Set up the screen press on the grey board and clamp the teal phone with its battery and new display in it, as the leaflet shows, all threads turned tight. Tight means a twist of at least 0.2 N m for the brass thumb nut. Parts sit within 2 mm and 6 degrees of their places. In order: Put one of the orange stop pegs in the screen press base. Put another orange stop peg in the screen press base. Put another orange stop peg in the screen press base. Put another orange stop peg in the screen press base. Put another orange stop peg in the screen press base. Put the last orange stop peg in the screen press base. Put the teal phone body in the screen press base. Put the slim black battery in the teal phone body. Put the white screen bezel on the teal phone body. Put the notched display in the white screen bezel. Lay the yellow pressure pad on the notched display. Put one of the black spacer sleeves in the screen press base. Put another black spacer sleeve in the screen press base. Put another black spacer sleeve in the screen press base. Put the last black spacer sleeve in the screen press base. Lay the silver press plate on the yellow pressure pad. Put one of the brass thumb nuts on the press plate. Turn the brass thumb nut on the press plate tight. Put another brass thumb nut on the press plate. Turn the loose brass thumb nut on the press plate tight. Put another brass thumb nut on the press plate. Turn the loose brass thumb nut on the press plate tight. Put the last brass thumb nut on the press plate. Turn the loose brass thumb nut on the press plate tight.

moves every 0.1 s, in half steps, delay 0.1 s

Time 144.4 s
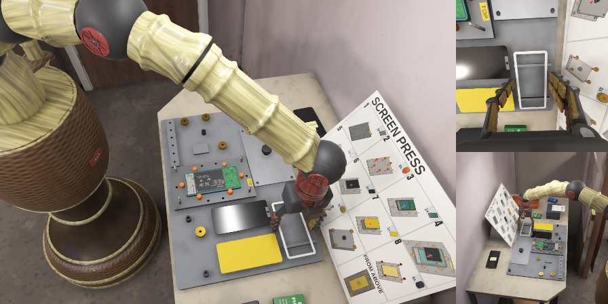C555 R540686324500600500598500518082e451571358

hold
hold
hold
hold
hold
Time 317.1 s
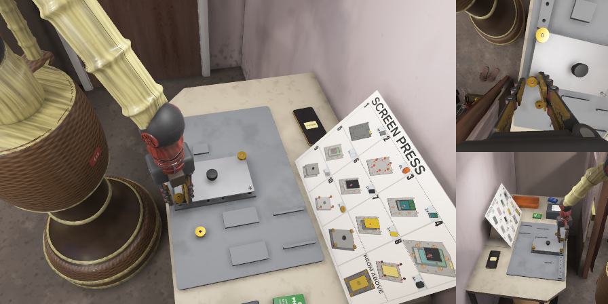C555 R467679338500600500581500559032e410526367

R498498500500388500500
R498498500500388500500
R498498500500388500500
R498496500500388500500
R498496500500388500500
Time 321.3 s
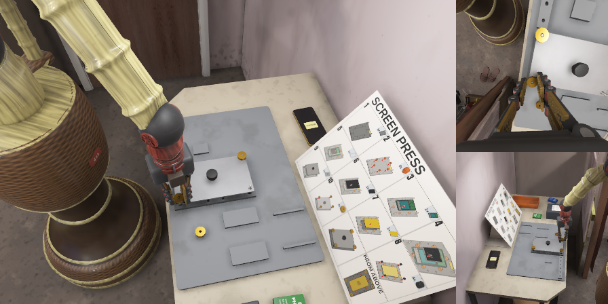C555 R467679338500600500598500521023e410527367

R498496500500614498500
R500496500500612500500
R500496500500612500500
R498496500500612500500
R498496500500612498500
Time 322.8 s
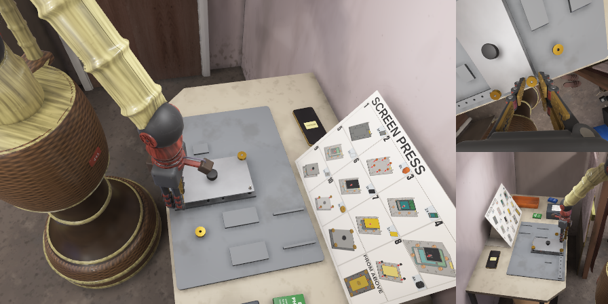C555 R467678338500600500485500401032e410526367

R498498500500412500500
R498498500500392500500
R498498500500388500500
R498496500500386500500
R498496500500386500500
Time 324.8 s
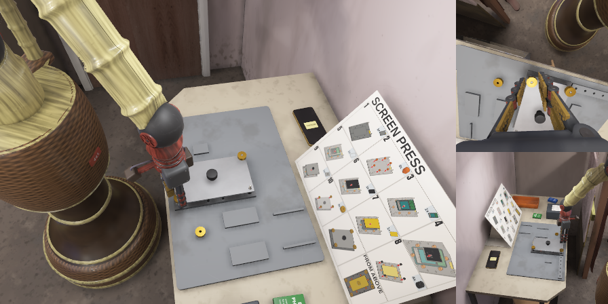C555 R467679339500600500435500576032e410527367

R498496500500386500500
R498496500500388500500
R500496500500388500500
R498496500500388500500
R498498500500388498489
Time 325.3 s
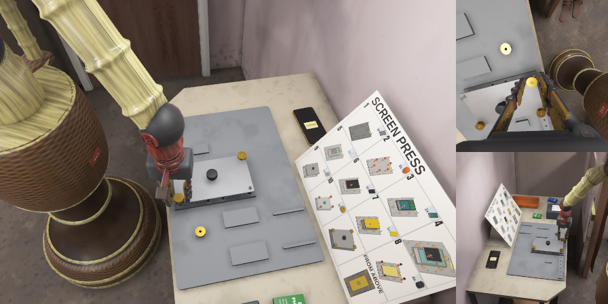C555 R467679338500600500401500483032e410527367

R498498500500388498500
R498496500500394500500
R498496500500432500500
hold
hold
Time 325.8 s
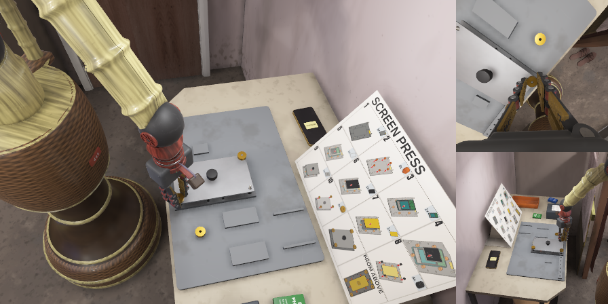C555 R467679339500600500436500423024e410527367

R498498499500500500500
R498498499500500500496
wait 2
R498498500500546500500
R498498500500592500500
R498498499500612500500
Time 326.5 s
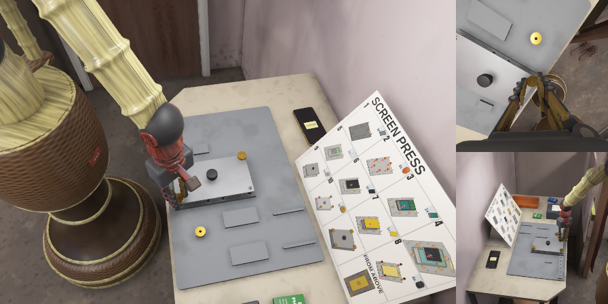C555 R467679339500600500415500447024e410527367

R498498499500612500500
R498498499500612500500
R498498499500612500500
R498498499500614500500
R498498499500614500500
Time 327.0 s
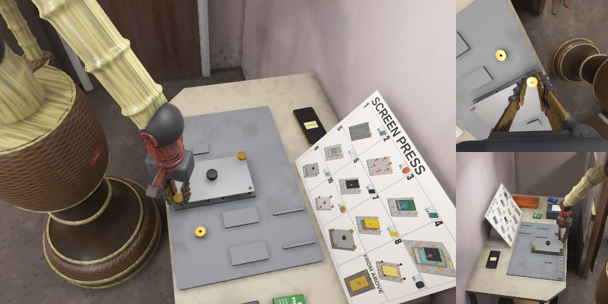C555 R468679339500600500411500545024e410527367

R498498499500612500500
R496496499500612500500
R496496501500614500500
R496496501500614500500
R496496501500612500500
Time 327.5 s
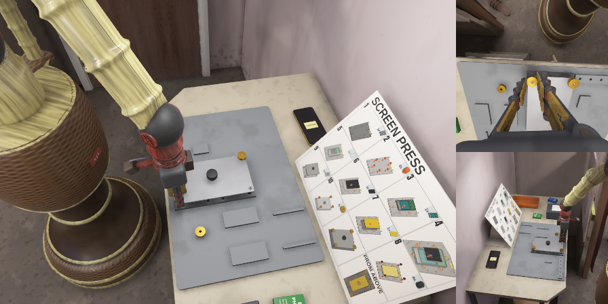C555 R468679338500600500493500600024e409527367

R496496501500612500500
R496496501500614500500
R496496501500614500500
R496496501500612500500
R496496501500612500500
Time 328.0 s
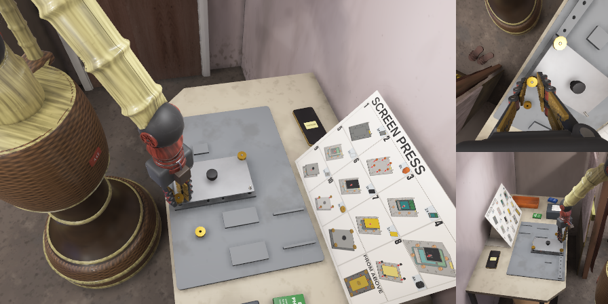C555 R467679338500600500582500557024e409527367

R498496500500612500500
R498496500500614500500
R498496500500614500500
R498496500500612500500
R498496500500612500500
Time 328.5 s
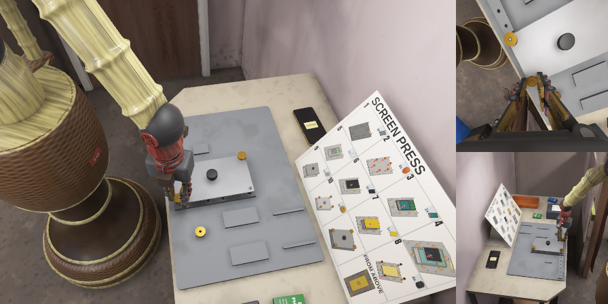C555 R467679338500600500591500460024e410527367

R498496500500614500500
R498496500500614498500
R498496500500612498500
R498496500500612500500
R498496500500606500510
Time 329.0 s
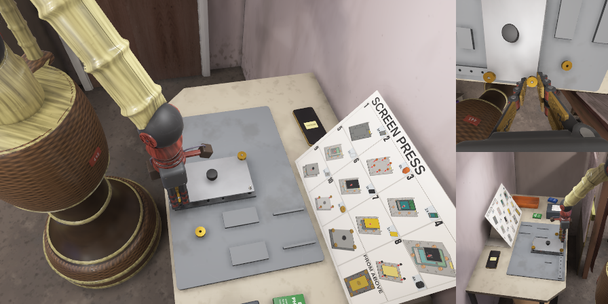C555 R467679338500600500512500401024e409527367

R498496500500568500508
hold
hold
hold
R498498500500500500500
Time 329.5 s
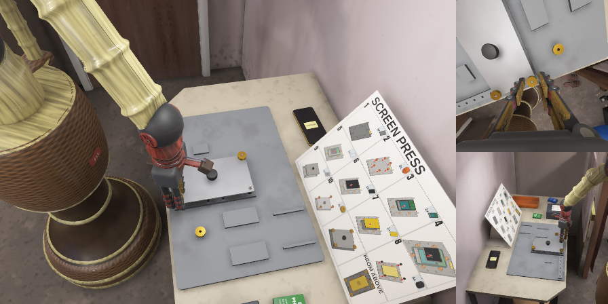C555 R467679338500600500483500402032e409527367

R498498500500492500500
R498496500500456500500
R498496500500416500500
R498496500500394500500
R498498500500390500500
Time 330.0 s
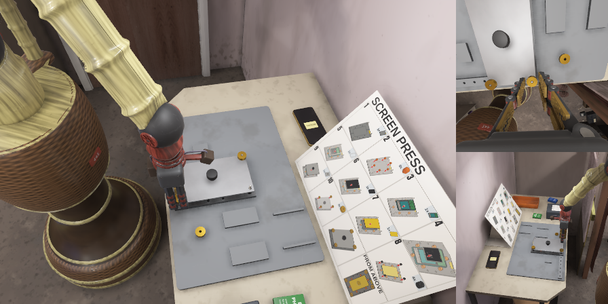C555 R467679338500600500533500406032e410527367

R498498500500390500500
R498496500500390500500
R498496500500388500500
R498496500500388500500
R498498500500390500500
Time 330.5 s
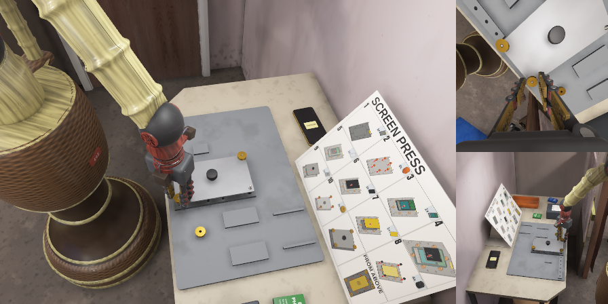C555 R467679339500600500598500478032e409527367

R498498500500390500500
R498498500500390500500
R498496499500390500500
R498496499500390500500
R498496500500390500500
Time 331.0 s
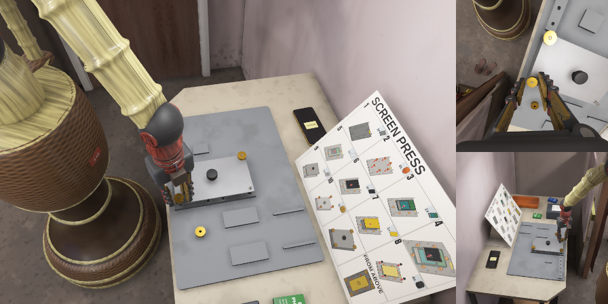C555 R467679338500600500571500570032e409527367

R498498500500390500500
R500498500500390500500
R498498500500390500500
R498496500500390500500
R498496500500390500500
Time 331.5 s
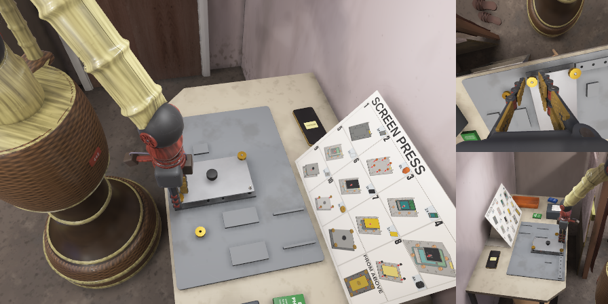C555 R467679338500600500479500598032e409527367

R498496500500390500500
R498498500500390500500
R498498500500390500500
R498496500500390500500
R498496500500390500485
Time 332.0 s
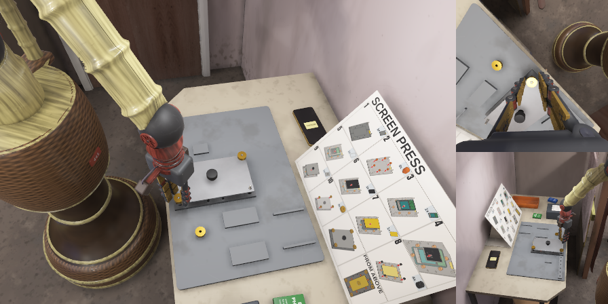C555 R467679338500600500406500534032e410527367

R498496500500390500500
R498498500500396500500
R498498500500434498500
R498496500
R496496501500496500500
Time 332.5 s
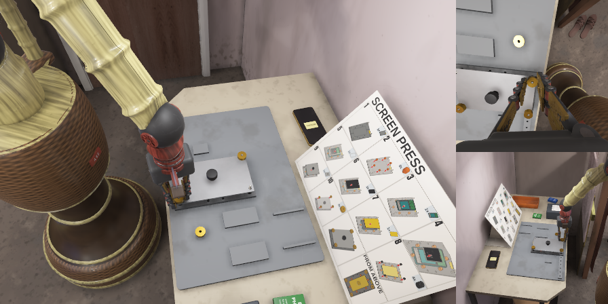C555 R468679338500600500406500466024e409527367

hold
hold
R496496501500502500490
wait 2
R496496501500544500500
R496496501500586500500
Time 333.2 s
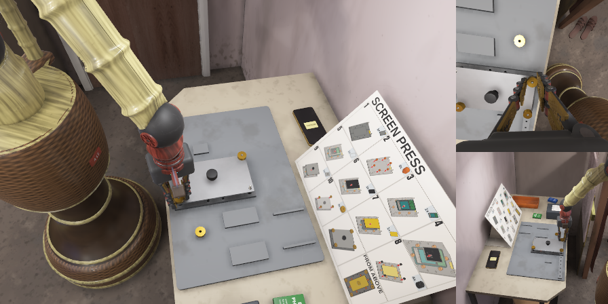C555 R468679338500600500403500476023e409527367

R496496501500606500500
R496496501500606500500
R496496501500606500500
R496496501500608500500
R497496503500608500500
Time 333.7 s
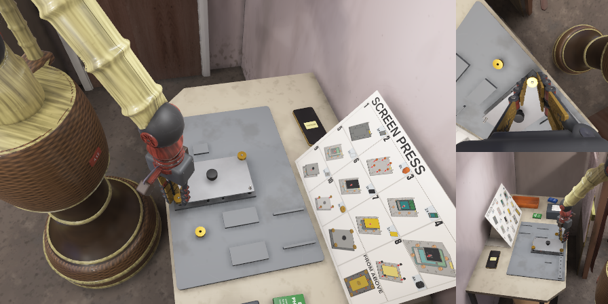C555 R467679338500600499424500565023e409527367

R497496503500608500500
R499496502500608500500
R499496502500608500500
R499496502500606498500
R499496502500606498500
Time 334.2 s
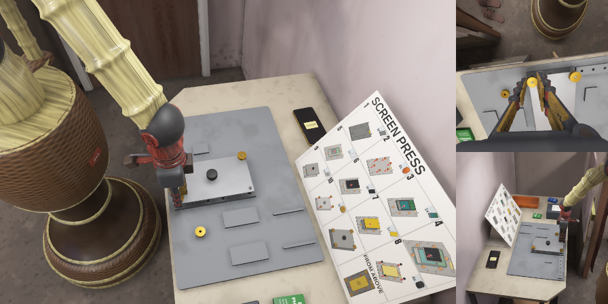C555 R467679338500600500510500600023e410527367

R499496502500608500500
R498496500500608500500
R498496500500606498500
R500496500500606498500
R500496500500604500500
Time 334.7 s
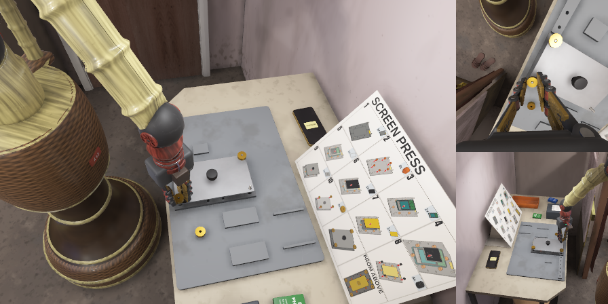C555 R467679339500600500587500548023e409527367

R500496500500604500500
R500496500500606498500
R500496500500606498500
R500496500500606498500
R498496499500606500500
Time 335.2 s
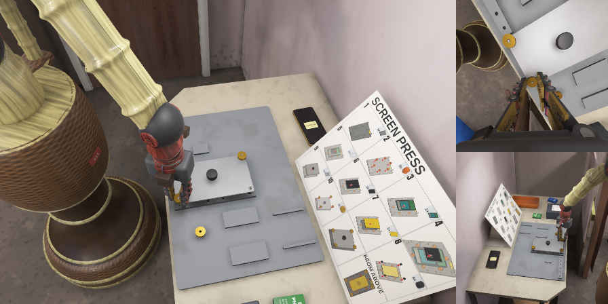C555 R468679339500600500590500457024e410527367

R498496499500606500500
R496496499500602500500
R496496499498578500500
R493496498498548500490
R498496499500522500490
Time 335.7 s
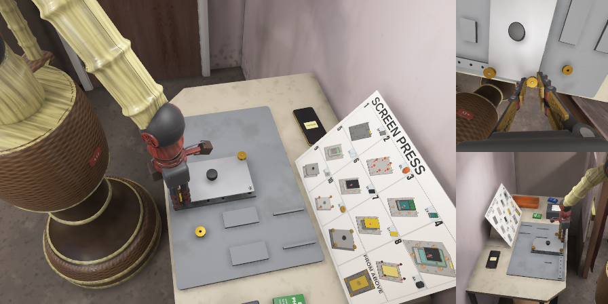C555 R467679339500600500537500407024e409527367

R498496499500506500490
hold
hold
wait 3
R498496499500528500500
R498496499500554500500
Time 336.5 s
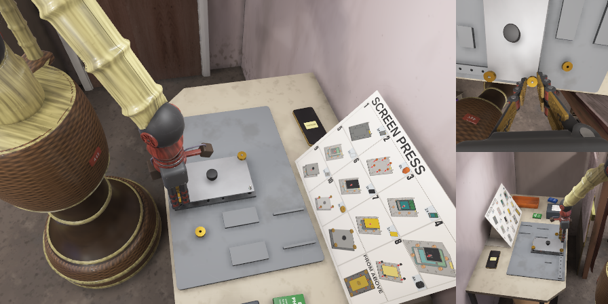C555 R467679339500600500533500405023e409527367

R498496499500542500500
hold
R496496499498504500500
hold
hold
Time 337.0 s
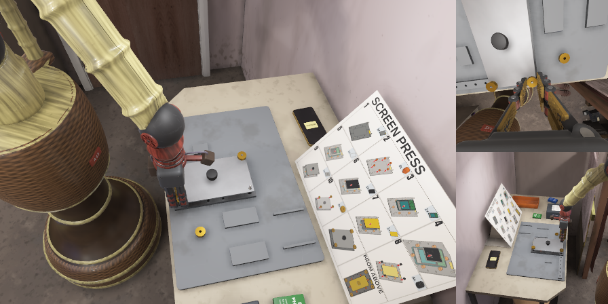C555 R468679339500600500509500400023e409527367

R496496499500500500510
R496496499500500500508
hold
hold
hold
hold
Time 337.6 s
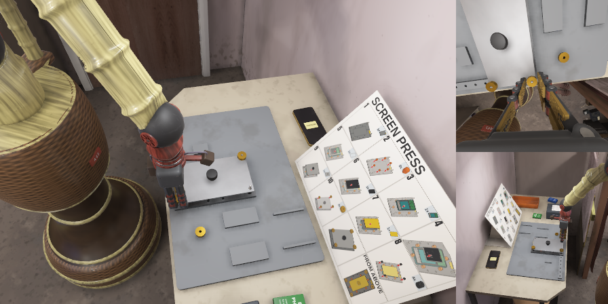C555 R467678338500600500508500400031e409527367

hold
hold
R498498500
hold
hold
R498476500500498500500
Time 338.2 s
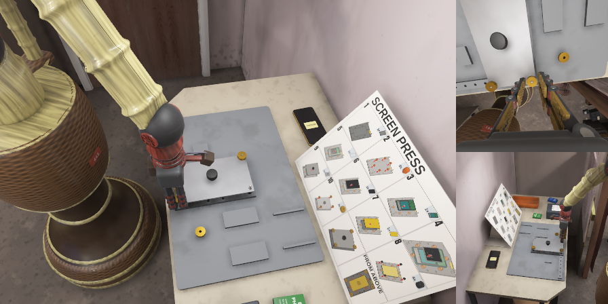C555 R467679338500600500508500400031e409527367

R502458493500492500505
R524458465500472498500
R546476437500452500500
R554496422500444502500
R551512425500442500500
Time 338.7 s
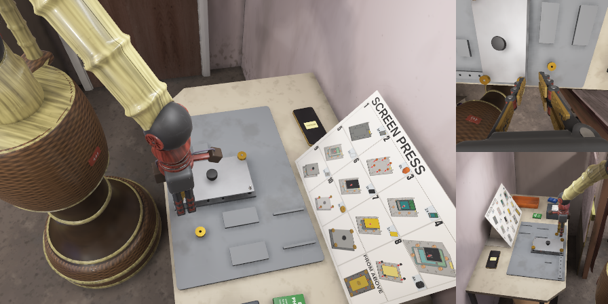C555 R475672328500600500537500407036e412528363

R536524445500442498500
R521530468500442498500
R509528485498442499500
R501520496498446499500
R498508500500466498500
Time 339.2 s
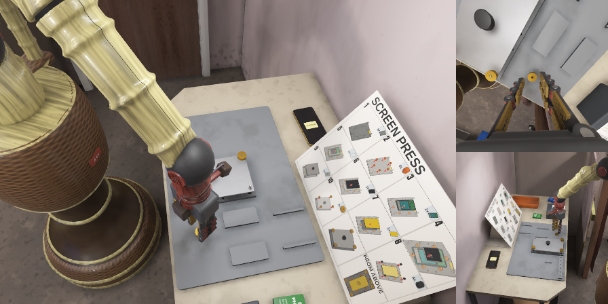C555 R481679319500600500579500438036e418535357

R499500502
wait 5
R499496502
hold
hold
hold
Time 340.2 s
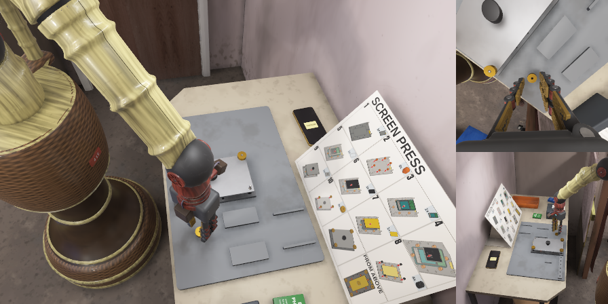C555 R482680319500600500582500442036e418536357

R499516502
R499532502
R496534501
R500520500
R498510500
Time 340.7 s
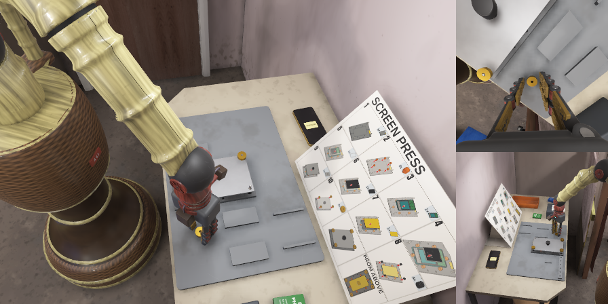C555 R482686319500600500582500442036e421539355

hold
hold
R499496502498500500479
hold
hold
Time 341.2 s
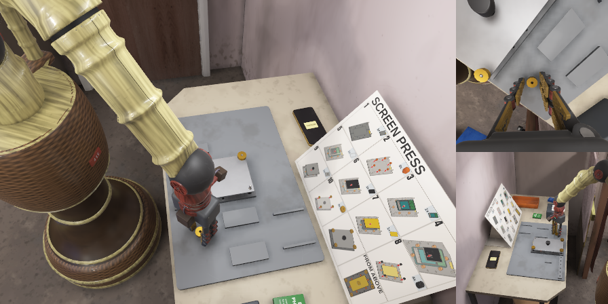C555 R482687319500600499582500442036e421540355

hold
hold
hold
hold
hold
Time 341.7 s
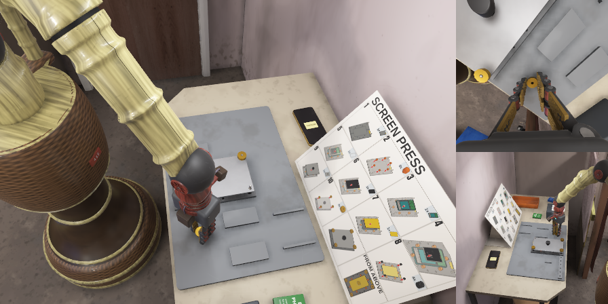C555 R482687319500600499582500442023e421540355

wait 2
R498474500
R498454500500494500500
R499442502500470500500
R500448506502442500500
R508450508502426500500
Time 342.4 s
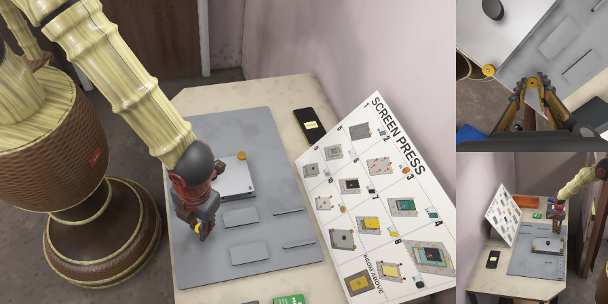C555 R481679319500600499589499455023e417534358

R516454513500422500500
R521460519500422502500
R525466525500420502500
R527474526500420500500
R530480529500420500500
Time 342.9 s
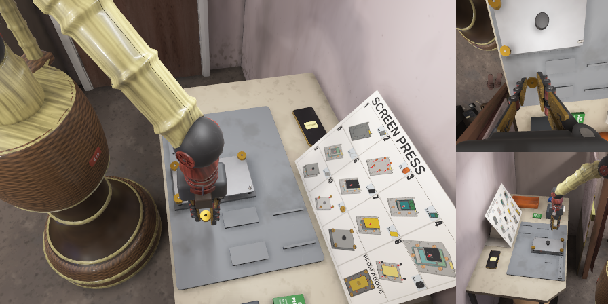C555 R487669324500600500597500525023e417531362

R533486531500420500500
R535490530500420500500
R535494530502420500500
R533496531501422498500
R535496530501422498500
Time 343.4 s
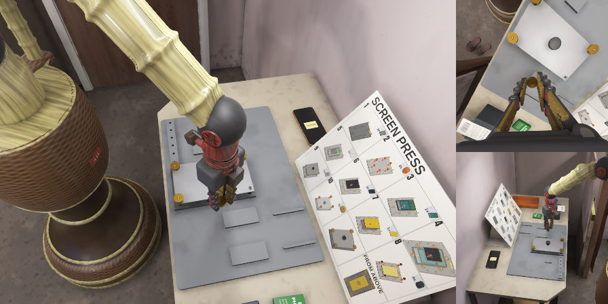C555 R496666332500600500555500584023e421532366

R533496531500420500500
R535496530500420500500
R535498530500420498500
R533500533501420498500
R533500531501422498500
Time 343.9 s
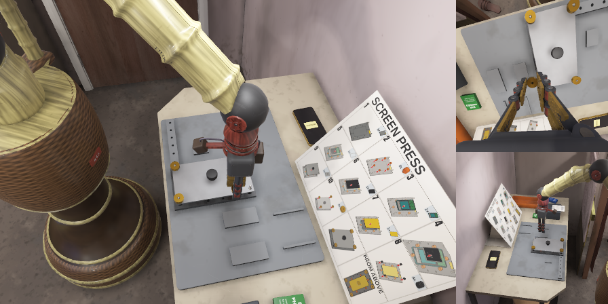C555 R505667340500600500485500599023e426535369

R532502529500422500500
R530506527500420500500
R524508521500420498500
R511510512500426498500
R503502503500452498500
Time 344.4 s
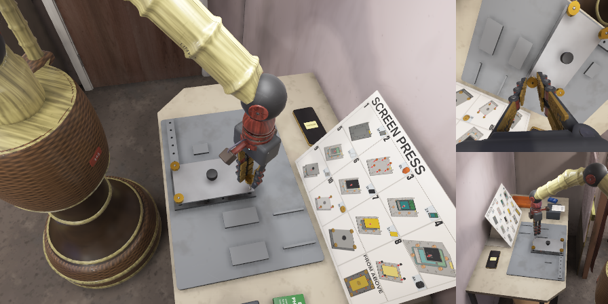C555 R513669347500600500423500564023e431539372

R498498500502482500500
hold
hold
R498496499
hold
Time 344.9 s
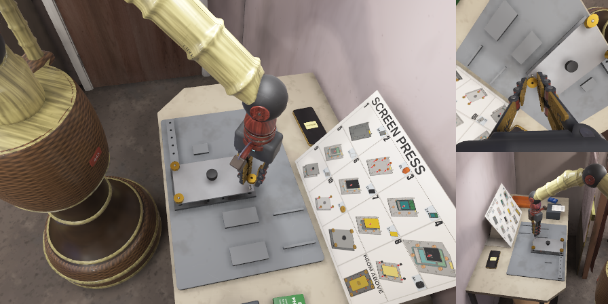C555 R514669347500600501415500553023e431539372

hold
hold
hold
R497496497
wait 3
R496510501
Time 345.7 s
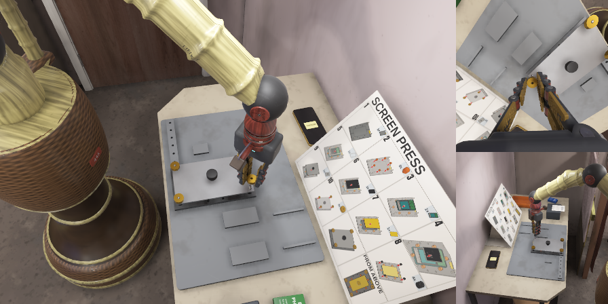C555 R514669347500600501415500553023e431539371

R496522501
R496528499
R500522498500494500500
R500514498500470500500
R498506500500444498500
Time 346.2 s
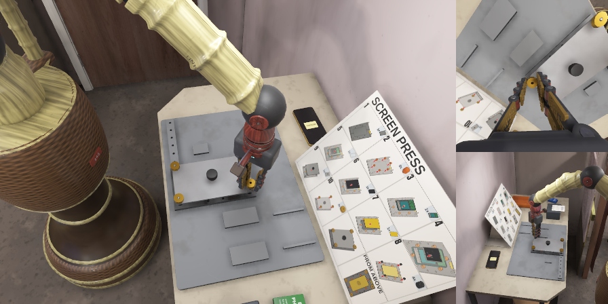C555 R514676347499600501411499545023e434542371

R498502500500432498500
R498502500500434500500
R500500498500458500500
R498496499
hold
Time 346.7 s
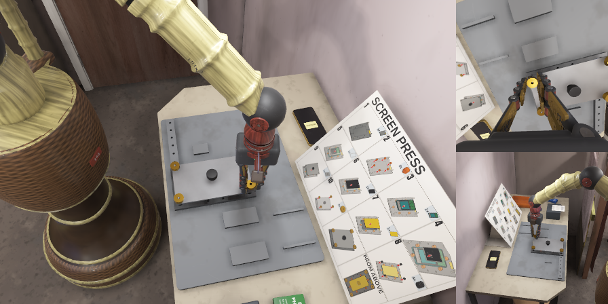C555 R514677347500600500400500503023e434543371

hold
R498506500500500500500
R498514500500506500500
R498512499500542500500
R498502499500582500500
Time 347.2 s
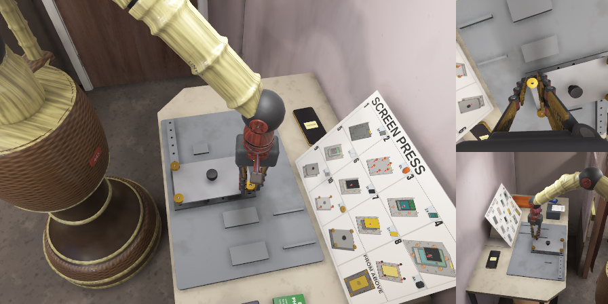C555 R514678347500600500401500515023e435544371

R498502499500604500500
R498502499500608500500
R498502499498608500500
R500502498498608500500
R500502498500610500500
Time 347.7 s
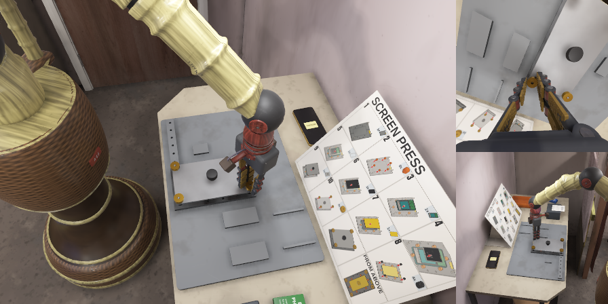C555 R514678347499600500455500589023e435544371

R500502498500610498500
R500502498500608498500
R500502498500608498500
R500502498500608498500
R500502498500608500500
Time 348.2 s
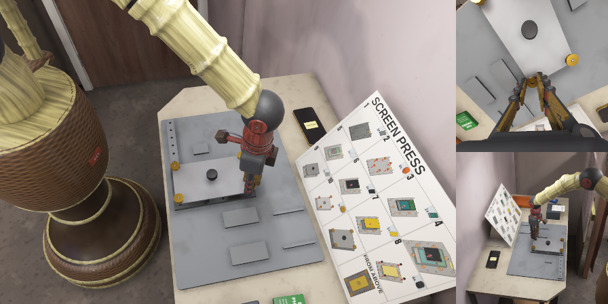C555 R513678347500600500549500587023e435544371

R501500498500608500500
R501500498500608500490
R501500498498608499500
R501500498498610499500
R501500496498610499500
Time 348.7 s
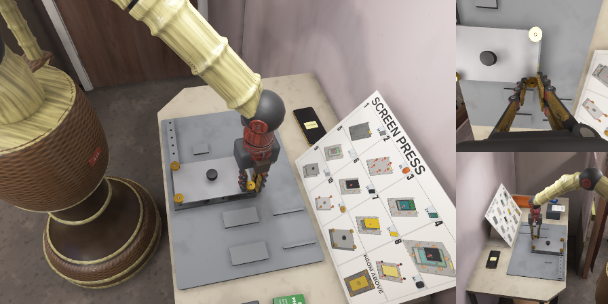C555 R513679347499600500600501508023e435544371

R501500496500608498500
R501500496500608498500
R501500496498608499500
R499500496498608499500
R499500496498608499500
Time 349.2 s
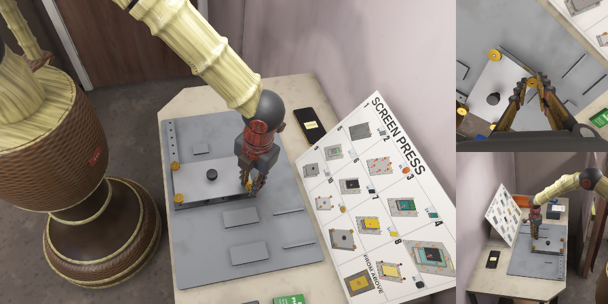C555 R514679348499600500563501422023e435544371

R499500496500608498500
R499500496500602498510
R497498497498566500509
R497496497498518500500
R498496499498460499500
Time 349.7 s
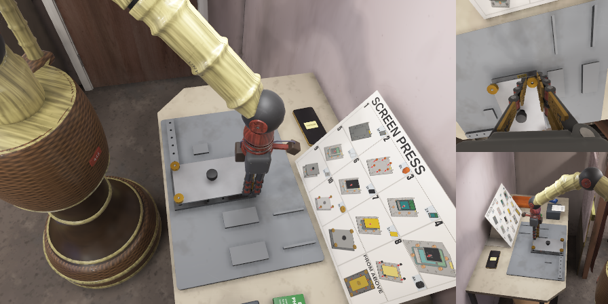C555 R514679348499600500502500400023e435544371

R497496497500414498500
R496496499500392500500
R496496499500388500500
R496496501500386500500
R498496500500386500500
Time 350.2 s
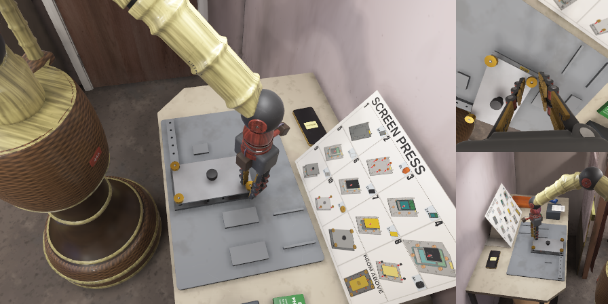C555 R514678347500600500580500440032e434543371

R498496500500388500500
R498498499500388500500
R496498499500388502500
R496498499500388502500
R498496500500386500500
